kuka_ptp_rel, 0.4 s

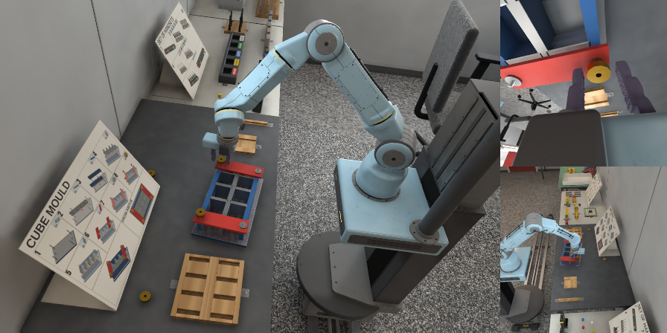R joints 16 43 27 101 -40 51 -70, 581 21 94, -1 0 -100, 99 -14 -1, 38. Torso joints 514. Base. Camera 511 857 928, -1 -70 -71, -99 -8 10

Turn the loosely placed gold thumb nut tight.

PTP_REL {A1 7.17, A2 2.96, A3 9.16, A4 -0.69, A5 -9.41, A6 3.63, A7 -41.68}
